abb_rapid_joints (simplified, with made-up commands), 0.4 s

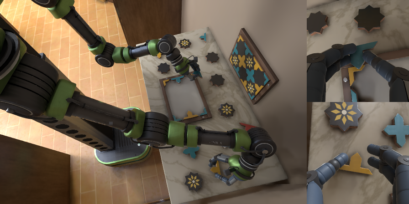R joints 19 42 51 -40 -101 -135, 557 -466 891, -55 11 -83, -10 97 20, 30, tips 0 -24 145, 12 23 147, -12 23 147. L joints -21 9 104 25 -75 81, 616 9 915, 67 3 -74, -21 -95 -23, 13, tips 0 16 145, 12 -11 145, -12 -18 147. Torso joints 624. Camera 382 -495 1670, -2 46 -89, 98 -18 -12
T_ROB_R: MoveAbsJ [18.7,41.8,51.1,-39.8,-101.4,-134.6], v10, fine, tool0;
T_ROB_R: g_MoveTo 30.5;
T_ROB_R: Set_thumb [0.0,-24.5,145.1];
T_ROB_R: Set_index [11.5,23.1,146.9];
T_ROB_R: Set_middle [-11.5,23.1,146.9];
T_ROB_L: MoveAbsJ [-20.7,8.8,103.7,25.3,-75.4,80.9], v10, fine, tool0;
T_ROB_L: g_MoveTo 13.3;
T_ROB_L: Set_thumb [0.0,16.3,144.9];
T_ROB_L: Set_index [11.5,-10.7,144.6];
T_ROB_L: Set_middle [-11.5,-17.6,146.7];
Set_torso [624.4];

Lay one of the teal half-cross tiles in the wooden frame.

T_ROB_R: g_MoveTo 30.6;
T_ROB_R: Set_thumb [0.0,-23.8,144.9];
T_ROB_R: Set_index [11.5,23.4,147.0];
T_ROB_R: Set_middle [-11.5,23.4,147.0];
T_ROB_L: MoveAbsJ [-29.1,7.2,102.3,20.1,-69.6,87.7], v200, fine, tool0;
T_ROB_L: g_MoveTo 0.0;
T_ROB_L: Set_thumb [0.0,10.3,142.9];
T_ROB_L: Set_index [11.5,-9.7,144.6];
T_ROB_L: Set_middle [-11.5,-8.8,143.8];
